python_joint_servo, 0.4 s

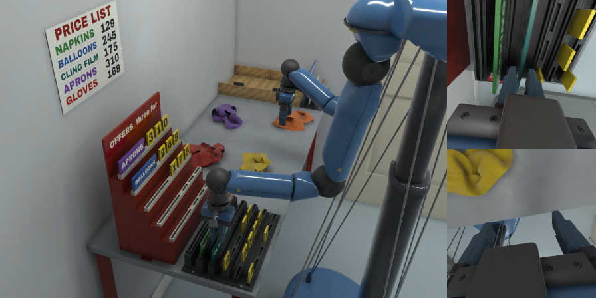R joints 24 -4 118 0 -114 -23, 371 -342 212, 0 0 -100, 0 -100 0, 94. L joints 20 1 95 0 -96 -110, 422 340 117, 0 0 -100, -100 0 0, 18. Torso joints 845. Base. Camera 66 1286 1097, 28 -79 -54, -94 -34 1
right.servo_j([0.411, -0.069, 2.063, 0.001, -1.994, -0.409])
right.gripper.move(0.094)
left.servo_j([0.351, 0.017, 1.667, 0.001, -1.681, -1.922])
left.gripper.move(0.018)
torso.move(0.845)
base.move(0.000, 0.000, 0.000)

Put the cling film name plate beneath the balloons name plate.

left.servo_j([0.345, 0.023, 1.582, -0.007, -1.602, -1.908])
